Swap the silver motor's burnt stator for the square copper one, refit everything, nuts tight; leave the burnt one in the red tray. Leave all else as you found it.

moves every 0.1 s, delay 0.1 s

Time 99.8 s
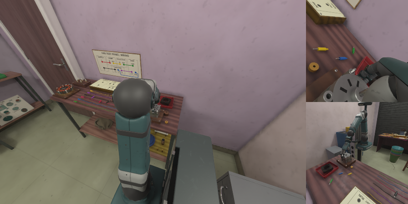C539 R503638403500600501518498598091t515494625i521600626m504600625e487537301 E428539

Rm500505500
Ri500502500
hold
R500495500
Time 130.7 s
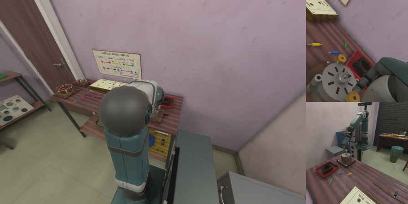C539 R508628392500600500525500597010t515530624i515565625m507545562e485535288 E428539

R500501499
R500502500
R500504500
R500505500
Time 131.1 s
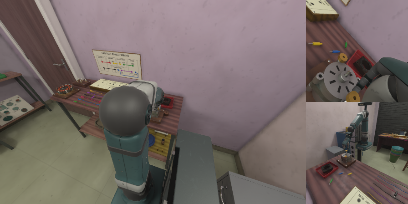C539 R508629392500600500525500597010t515530624i515565625m507545562e486535288 E428539

R500505500
R500505500
R500504500
R500502500
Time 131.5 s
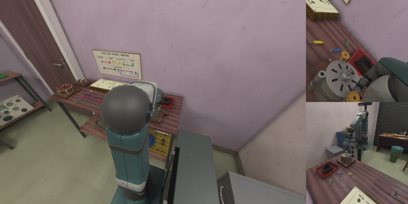C539 R508632392500600500525500597010t516529624i515564625m507545562e486535289 E428539

hold
R501501500
hold
Rt499507498i501493498
Rt500503499i501497499
Rt500499500i500501500
Rt500497500i500503500
Rt500496500i500504500
hold
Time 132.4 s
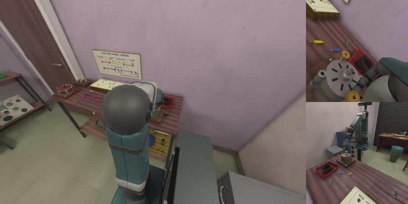C539 R508632392500600500525500597015t516526624i515567625m507545562e486535289 E428539

Rm500499503
Rt499499500i499502500m500499507
R499500500t499499500m500498507
R492499502500498500500i500501500m499499507
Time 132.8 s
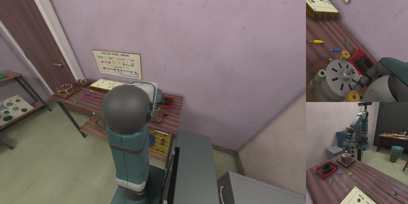C539 R508632392500600500525500597017t516524624i515570625m507543568e486535289 E428539

R486498503500497500500m499500505
R491499495
R500499486500501500500
R509499486500503500500m500501502
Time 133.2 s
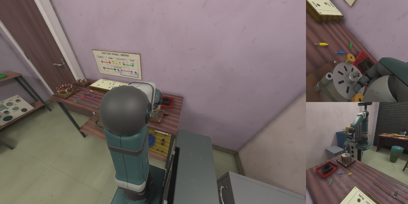C539 R505631390500600500523500597019t515524624i516572625m506543573e485534286 E428539

R516500492500505500500
R519501501500505500500i500492499m500500501
R517501509i500490499
R508500517
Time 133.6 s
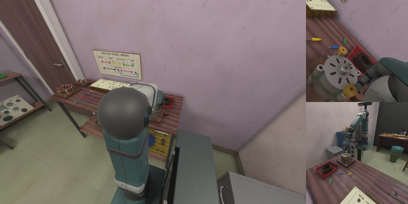C539 R512631390500600500528500596018t515524624i516570625m506543574e486535288 E428539

R500500520500499500500i500499500
R491500515500497500500i500501500
R484500508500496500500
R481500499500496500500t506507500
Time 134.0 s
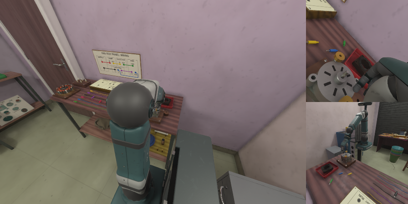C539 R508632396500600499524501597027t509515624i516570625m506543574e486535293 E428539

R484500491501497500500t507511500
R492500483501499500500t505510499
R501500480500501500500t501503500
R509500485500503500500t499499500
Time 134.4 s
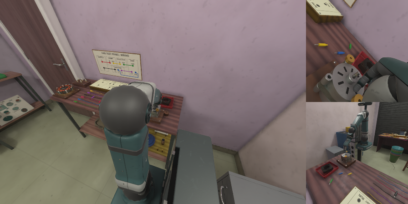C539 R505631390500600500522499597017t517526624i516572625m506543574e485534287 E428539

R516501492500505500500
R519501500499505500500t499498500i499493500
R517501509499503500500i499491499
R508501518i500494500
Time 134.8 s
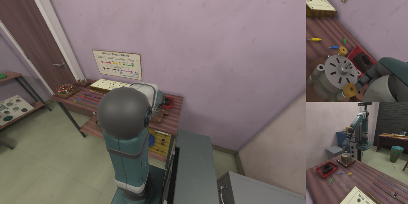C539 R512632390500600500528500596018t515524624i515571626m506543574e486535288 E428539

R500500520500499500500i500499500
R491500515500497500500
R484499508500496500500i500501500
R481500499501496500500t505507500
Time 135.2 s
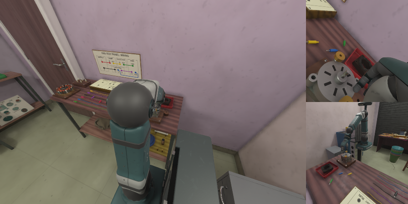C539 R508632396500600499524501597028t510514625i515570626m506543574e487535293 E428539

R484500490501497500500t507512500
R492500483t505511499
R501500480500501500500t501503500
R509500485500503500500t499499500
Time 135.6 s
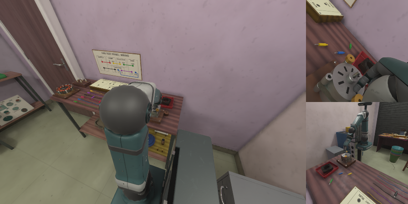C539 R505632390500600501522499597017t517526624i515572626m506543574e485534287 E428539

R516500492499505500500
R519501501499505500500t499498500i500492499
R517501510i500490499
R508500517i500494499
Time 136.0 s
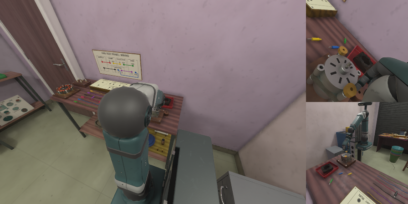C539 R512632390500600500528500596018t515524625i515570625m506543574e486535289 E428539

R500500520500499500500i500499500
R491500515500497500500i500501500
R484500508501496500500
R481500499501496500500t506507499
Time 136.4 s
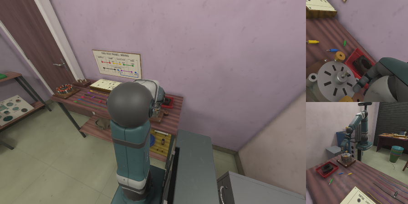C539 R508632396500600500524500597027t509514625i515570625m506543574e487535293 E428539

R484500490501497500500t508512499
R492500483500499500500t505511499
R500500480500502500500t501503500
R509500485500504500500t499499500
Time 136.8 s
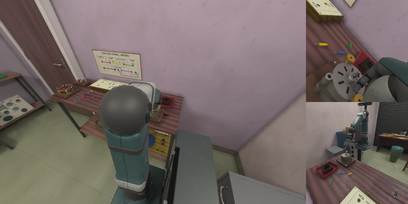C539 R505632390500600501523499597016t517526624i515572626m506543574e485534287 E428539

R516501492499505500500
R519501501499504500500i499493499
R517501509500503500500t499499500i500490499
R508500517500501500500
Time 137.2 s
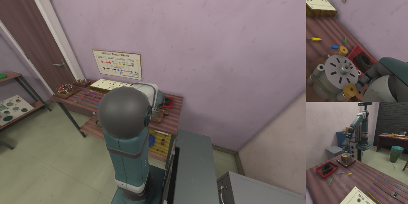C539 R512632391500600500528500596018t516524624i515570625m506543574e486535288 E428539

R500500520500498500500i500499500
R491500515500497500500i500501500
R484500508500496500500
R482500499500496500500t506507500
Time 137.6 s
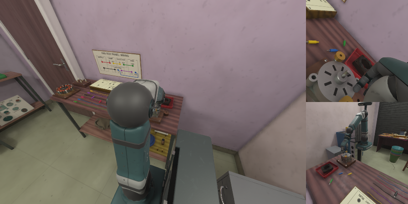C539 R508632396500600499523501597027t511515625i515570625m506543574e487535293 E428539

R484500491501497500500t508511500
R492500484501499500500t505510499
R500500480500501500500t501503500
R509500484500503500500t499499500
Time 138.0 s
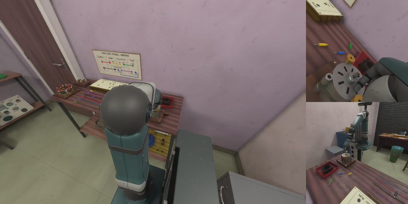C539 R505632390500600500522500597017t517526624i515572625m506543574e485534287 E428539

R516501491500505500500
R519501501499505500500i500493499
R517501510499503500500t499499500i500490499
R508500518
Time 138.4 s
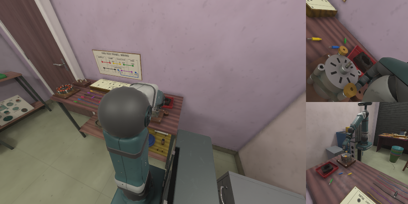C539 R512632390500600500528500596018t516524624i515571625m506543574e486535289 E428539

R500500520500499500500i500499500
R491500514500497500500
R484500508500496500500
R482500499501496500500t506507500
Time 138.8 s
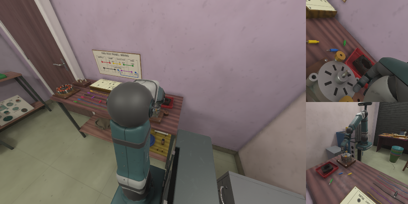C539 R508632396500600499524501597027t510514625i516570625m506543574e487535294 E428539

R484500491501497500500t507512499
R492500483t505511499
R500500480500501500500t501503499
R509500485500504500500t499499500
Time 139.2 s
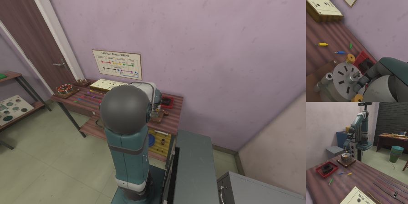C539 R505632389500600501523499597018t517526624i516574626m506543574e485534287 E428539

R516501492500505500500t498497501
R519501500499504500500i499493499
R517500508499503500500i500491499
R511500509i500494500
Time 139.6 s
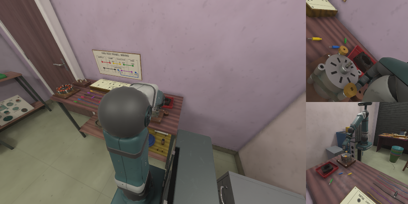C539 R512632391500600500528500596019t515523625i515570625m506543574e486535288 E428539

R505500504500501500500i500499500
hold
Ri500501500
R500501501
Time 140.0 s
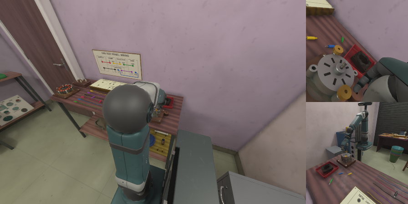C539 R513632391500600500529500596019t515523625i515570625m506543574e486535289 E428539

R498500508500499500500
R495500516500498500500
R489500515500496500500
R483500509500495500500
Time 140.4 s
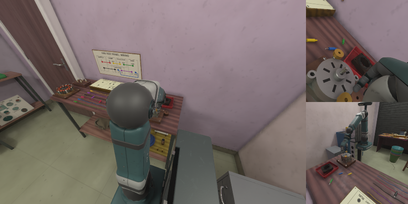C539 R510632395500600499526501597024t510518625i515570625m506543574e487535293 E428539

R481500499501496500500t506507499
R484500491501498500500t508511499
R492500483t506510498
R501500480500501500500t501503500
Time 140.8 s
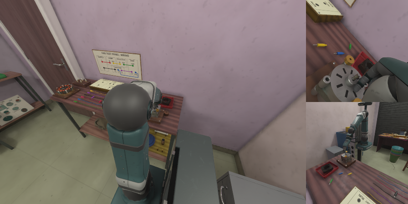C539 R505632392500600500522500598017t516525624i515570625m506543574e485535289 E428539

R510500485500503500500t499499500
R516500492500505500500
R519500501499505500500i500493499
R517500510499503500500i500490498
